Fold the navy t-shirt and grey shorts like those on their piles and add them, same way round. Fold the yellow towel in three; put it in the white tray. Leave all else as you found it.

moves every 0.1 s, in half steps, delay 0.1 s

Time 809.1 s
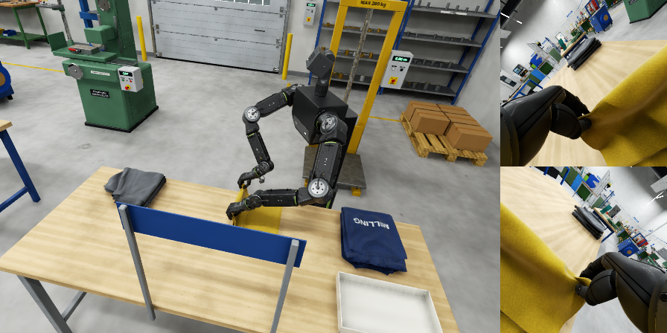C536 R509767565489599502402488514002t515537602i518553606m504551605r489545602l477547592e514673609 L497767508487599503597514480001t513464602i518449606m503451605r489456602l477455592e590695482

B487507500
B473514500
R510496501500500502500 B460521500
B451526500
B448528501
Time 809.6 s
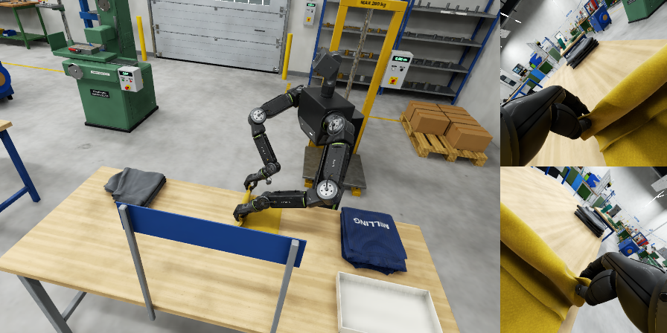C536 R525767562489599502402488514002t515537602i518553606m504551605r489545602l477547592e531673605 L513767504487599503597513480001t513464602i518449606m503451605r489456602l477455592e607695479

R502498500 B449527501
B456523500
B466518500
B480510500
hold
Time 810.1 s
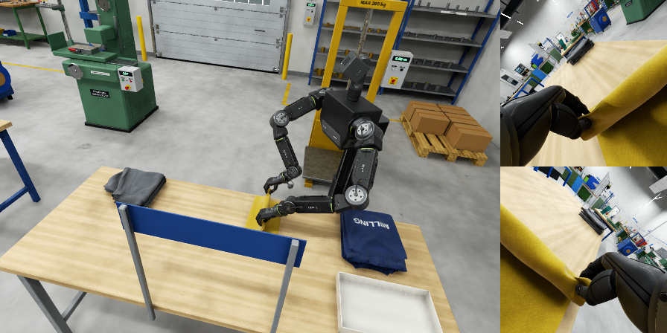C536 R548766557488599502402488514002t515537602i518553606m504551605r489545602l477547592e553673601 L536766499486599503597514480001t513464602i518449606m503451605r489456602l477455592e629695475

hold
hold
hold
hold
hold
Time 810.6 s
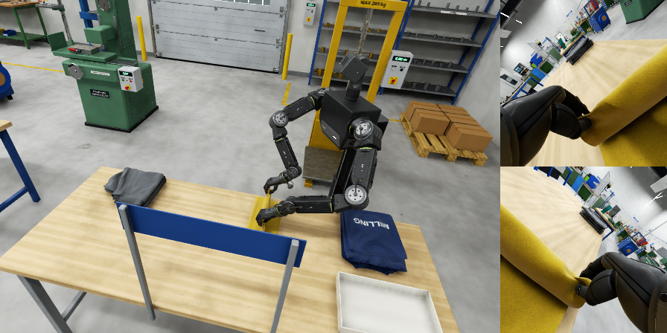C536 R547767557488599502402488514002t515537602i518553606m504551605r489545602l477547592e553673601 L535767499487599503597513480001t513464602i518449606m503451605r489456602l477455592e629695474

hold
hold
hold
hold
hold
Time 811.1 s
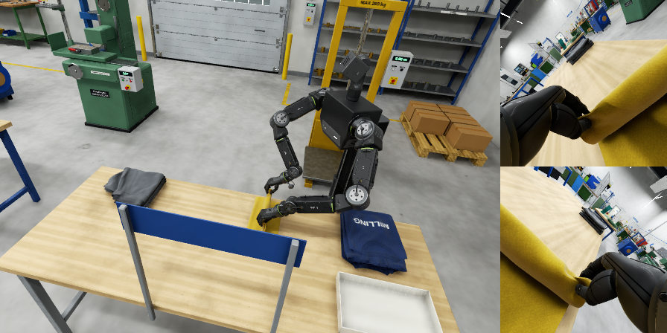C536 R547767557488599502402488514002t515537602i518553606m504551605r489545602l477547592e553673601 L535767500487599503597513480001t513464602i518449606m503451605r489456602l477455592e629695474

hold
R506500501 L508500503500500504500
R508504501500498502500 L510504501501500506500
R514510501500496502500e509506489 L516510501501500510500
R518516500500494504500e514508483 L520514500503500514500
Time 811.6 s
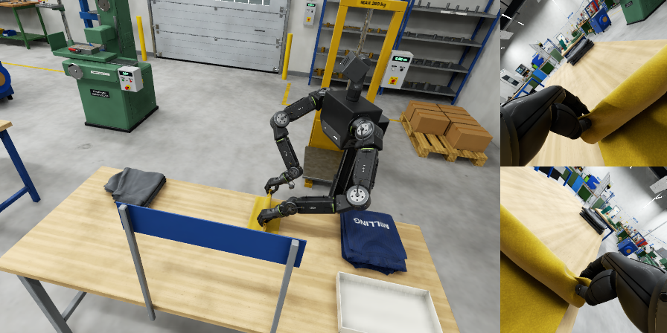C536 R548767557488599502402488513002t515537602i518553606m504551605r489545602l477547592e553674600 L536767499484599503597516480001t513463602i518449606m503451605r489456602l477455592e631696474

R522520500500494504500e516512479 L526520498502500518500
R524522498499492506500e518516479 L528522498504500520500
R526524498e520518480 L530526499502500518500
R526526498500494504500e522520480 L528526498503500514500
R526528498500498504500e524520480 L528528498501500510500
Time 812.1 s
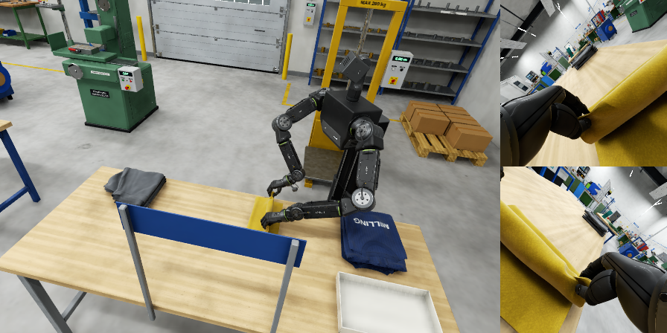C536 R553772556485599501402485509002t515537602i518553606m504551605r489545602l477547592e557677596 L541772499473596506594527481001t513463602i518449606m503451605r489456602l477455592e638700476

R524528498e526524478 L526530496
R524528498500500504500e526524480 L524530498500500504500t502486494
R522528498e525526484 L522528498500500504500
R518528498 L520528500500500504500
R514528499500500502500 L518526502
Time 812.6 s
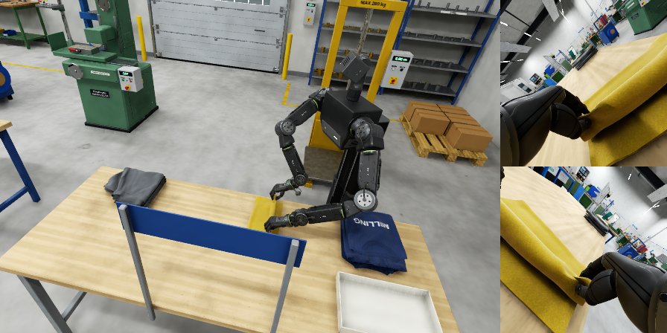C536 R557778555483599501402483508002t515537602i518553606m504551605r489545602l477547592e562681593 L545778498470595506593531481001t513463602i518449606m503450605r489456602l477455592e641703479

R510524499 L514524501500500504500
R508518501500498502500 L510518501
R506512501 L506510501
hold
hold
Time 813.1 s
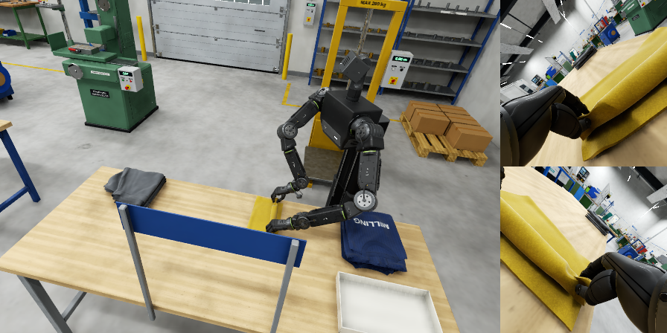C536 R558781554482598501402482508002t515537602i518553606m504551605r489545602l477547592e564685592 L547781497468595506593532481001t513463602i518448606m503450605r489456602l477455592e642704480

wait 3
R504498502 L502498502500500496500
R506498503t500507497i500489496m500497498r500503500l500503500 L502498502501500494500t501493497i499510496m500503498r500497500l499497501
R510496503500502498500t498494501i500498498m500503499r500508500l500506500 L504498502499500488500t500506501i500501498m500497499r500491500l499492501
R512496503500502496500t498490503i500499499m500502500l499507500 L506498503497500484500t500509502i500500499m500498499r500493500l499493500
R514496503499502492500t498484502i499505499m499507500r501508500l499510500 L508496501496500482500t500516503i500494500m500493500r501493499l501491499
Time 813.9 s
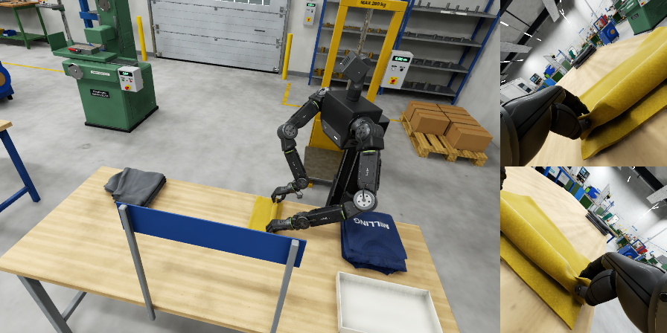C536 R559781555482598501402482508007t514533602i518553605m504552605r489550602l477551592e564685592 L547781497472596506594529481005t513466602i518448605m503449605r489450602l476450592e641703479

R514496501499502492500t499479501i499513500m499512500r500513500l499513500e493502511 L512496499496500480500t500521502i500487500m500488501r500488500l501486499
R516496499499504490500t499478500i500517500m500515500r500517500l500515500e493506513 L516496499496500480500t500520500i500484500m500486500r500484500l500486500
R518496500499504490500t500486500i500513500m500513500l500514500 L516494499496500482500t500514500i500486500m500486500l500487500
R518496500499506490500t500494500r500508500l501509500 L518496500497500484500r500490500
R516496499499504490500t500499500 L516494499497502486500l501496500
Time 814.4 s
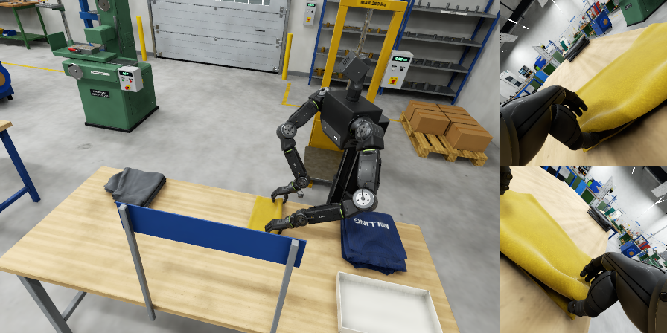C536 R562781554488599501401488510051t512507604i517570605m503570605r489569602l476572592e563685594 L550781497484599503597516480048t513492604i518430605m503431605r489433602l477431592e639699475

R514494499499504492500 L514492499497502488500l500498500
R510490501l500501499 L512488501l500498500
R508486501 L510486503499500494500l500498500
R506484501500502498500e495484493 L508482503
R506482501l500501499e495480490 L506480501500500496500
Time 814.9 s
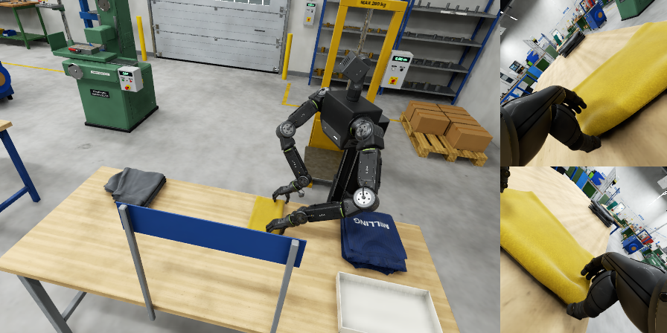C536 R564779554493600501401493513052t512506604i517572605m503571605r489572602l477573592e562684595 L552780496491600502597509480052t513493605i518428605m503428605r489428602l477426592e638696473

R504482500500502498500l500502499e495478490 L504480500500500496500
R504482502e495482493 L504482502
R502484502e494484495 L504484504
Re496490498
L502494502
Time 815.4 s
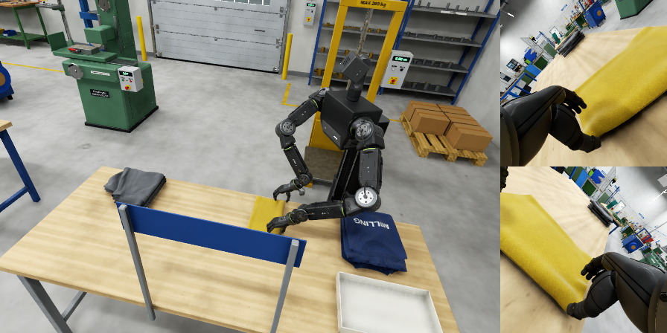C536 R565776554494600501401494513052t512506604i517572605m503572605r489572602l478571593e561681593 L553776496493600502598507480052t513493605i518428605m503428605r489428602l477426592e639694472

hold
hold
hold
R498498502 L498498504 B499501500
R494498503 L494498503 B497501500
R490498505 L490498505 B495502500
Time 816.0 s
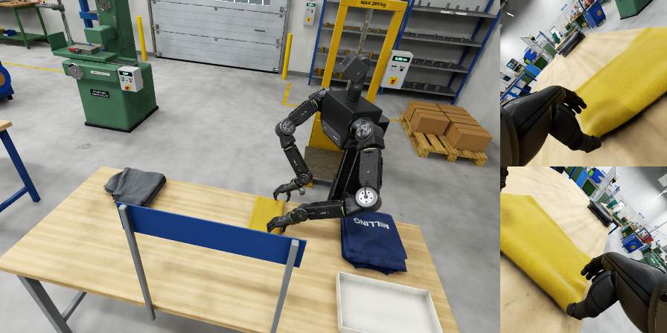C536 R565776554494600501401494514052t512506604i517572605m503572605r489572602l478571593e561680593 L553776496493600502598507480052t513493605i518428605m503428605r489428602l477426592e639694471

R483498507 L485498507498500500500 B493503500
R479498508 L479496508 B492505500
R473500508 L475498508 B490506500
R469500507 L469498507 B489507500
R465500509 L465498509 B487507500
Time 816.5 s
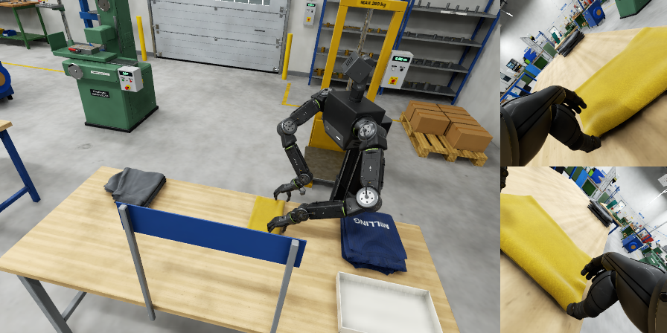C536 R565776553494600501401494514052t512506604i517572605m503572605r489572602l478571593e564680594 L554776496493600502598507480052t513493605i518428605m503428605r489428602l477426592e640695472

R463498511 L463496511 B486507500
R461498511e487486513 L461498513 B485507500
R459498512498500500500e487488511 L459496512 B486508500
R457498510e489490509 L457498512 B486508500
R457500510 L457498510 B485508500
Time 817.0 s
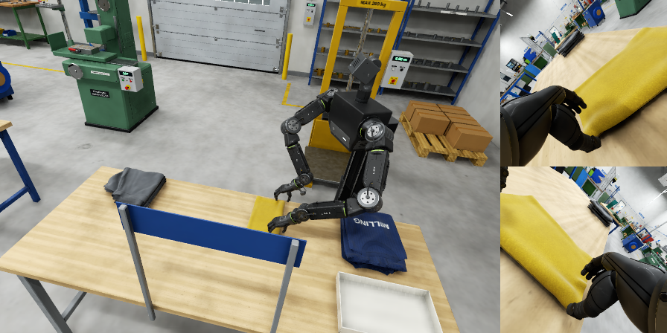C536 R566776553494600501401494514052t512506604i517572605m503572605r489572602l478571593e570678595 L554776496493600502598507480052t513493605i518428605m503428605r489428602l477426592e641696473

R457498510 L459498508 B485507500
R461498511 L463498511 B487507500
R465498511 L465496511 B488507500
R467498509 L467498511 B489506500
R471498508 L469498507 B490505500
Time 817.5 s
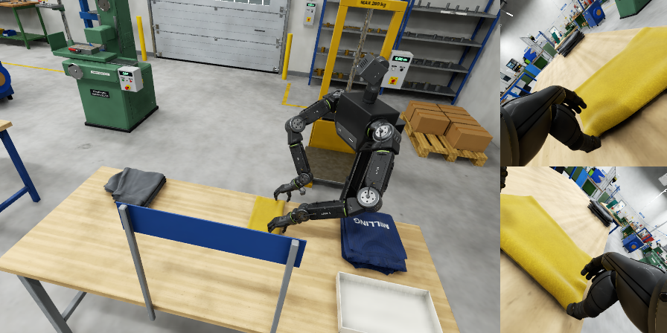C536 R565776553494600501401494514052t512506604i517572605m503572605r489572602l478571593e575676596 L554776496493600502598507480052t513493605i518428605m503428605r489428602l477426592e642697474

R475498508 L475498508 B492504500
R481500508 L481498506 B494503500
R488500505 L488498505 B496502500
R492500503 L493498505
hold
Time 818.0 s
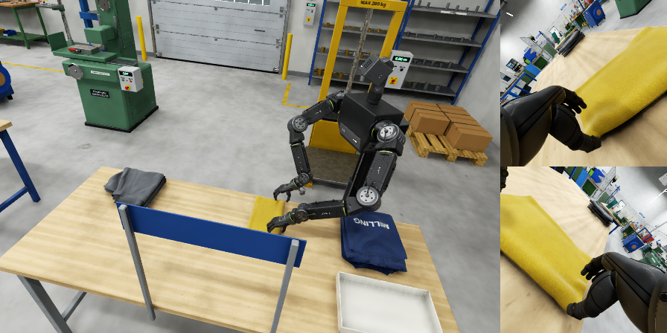C536 R565776554494600501401494514052t512506604i517572605m503572605r489572602l478571593e578676597 L553776496493600502598507480052t513493605i518428605m503428605r489428602l477426592e641697476

hold
hold
hold
R504502502500500502500i500501500m500501500r500501500l499504499 L504500504500500502500t500501500i500499500m500498500r500498500l500499500
R504506500500502504500t500497500i500504500m500504500r500504500l499506498e506518505 L504506504t500504500i500496500m500496500r500496500l500497499
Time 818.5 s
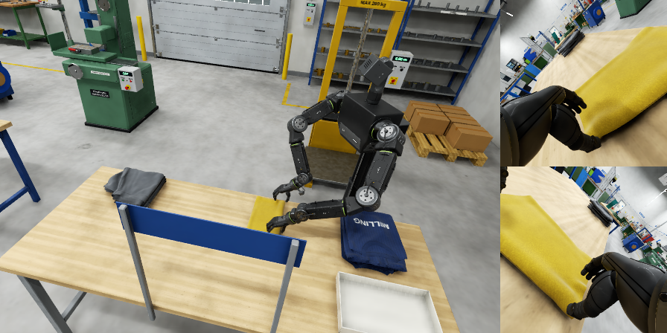C536 R564776553494600501401494514052t512506604i517572605m503572605r489572602l478572593e578676597 L552776496493600502598507480053t513493605i518428605m503428605r489428602l477426592e641697476

R506514499501502506500r500504500e512530503 L505512507499500506500r500496500l500497499
R508518497501504508500e516536505 L505518508501500506500
R510522497501504508500e520542500 L507520509501500508500
R510522497501504510500e524544500 L507522509501500508500
R508520497e522538500 L507520509501500508500
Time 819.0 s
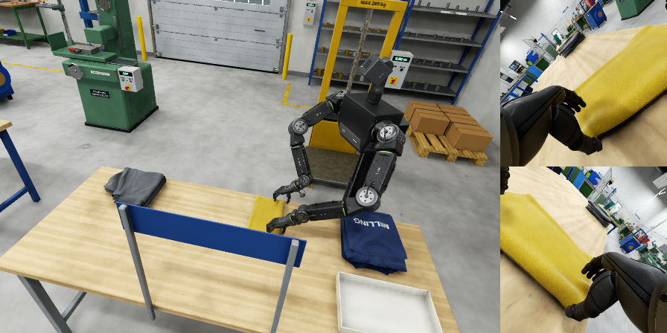C536 R565779553490599502402490515059t512504604i517575605m503575605r489576602l477575592e580683597 L553779497490599502597511480060t513497605i518424605m503425605r489424602l477424591e642700477

R508516499499502506500e518532502 L505514507
R506510501500502504500e512522501 L503508506
L502504504500500502500
R502502502500500502500
hold
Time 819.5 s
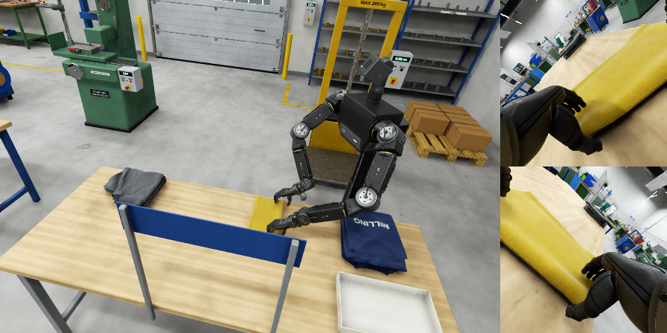C536 R566782552487599502402486517059t512504604i517575605m503575605r489576602l477575592e583687597 L553782498487599503597514480060t513497605i518424605m503425605r489424602l477424591e643701479

hold
hold
R500500502t500501500i500498500m500498500r500498500l500501500 L500500504500500502500t500498500i500501500m501501500r500502500l499500500
R498504504500500502500e503510506 L498502504t500491500i499505500m501503500l499500500
R496506504500500504500e507518509 L498504504500500504500t500498500i500501500m500501500l500499500
R496506504e507520511 L496504504500500504500t500490500i500506500m500504500
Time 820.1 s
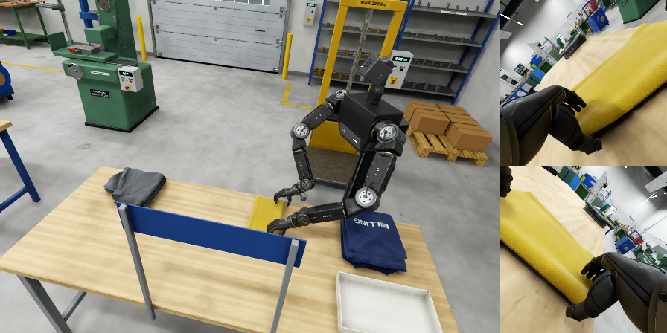C536 R566782552486599502402486517057t512504604i517574605m503574605r489574602l477575592e583688598 L553782498486599503597515480053t513492605i518427605m504426605r489426602l477426592e642701479

R496506504501500506500e509522511 L496504504502500504500t500503500i500499500m499500500
R496506504e509520509 L496504504502498504500m500499500
L498502504
hold
hold
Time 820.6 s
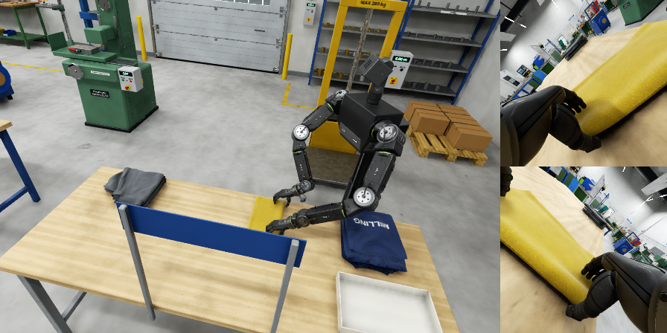C536 R564784552483599503403483517056t512504604i517574605m503573605r489574602l477576592e585691599 L552784498483599504597517480055t513494605i518427605m503426605r489426602l477424591e642702480

hold
R502500502
R502502504 L502500504
R502504504 L500504504
R500506504 L500506504
R500506502 L500506504
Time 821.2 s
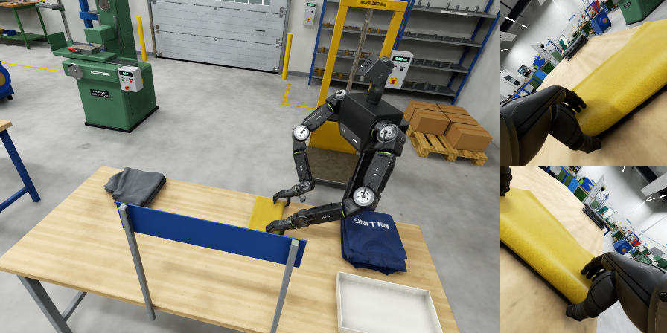C536 R564784553483598503403483516056t512504604i517574605m503573605r489574602l477576592e585692600 L551784498483598504597517481056t513495605i518426605m503426605r489426602l477424591e641702481

R500506502 L502506504
R500506502 L502506502
R500506502 L502506502
R500506502t501503500i500497500m500498500r500498500l500497500 L500506502t500498500i500503500m500503500r500502500l500503500
R498506504t501509500i500495500r500494500l500494500 L498506504t500496500m500501500r500506500l500506500
